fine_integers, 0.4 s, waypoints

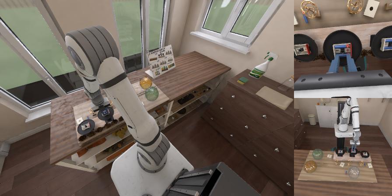R 492 80 164, 0 0 -100, -14 -99 0, 20. Base. Head -40 49. Camera -17 100 791, 50 -42 -76, -64 -77 0
49244,7954,16358,31332,-2237,75,2029,0,0,0,-6979,8564

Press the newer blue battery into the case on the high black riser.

49282,7964,15874,31333,-2237,88,2029,-6,2,-4,-6970,8564
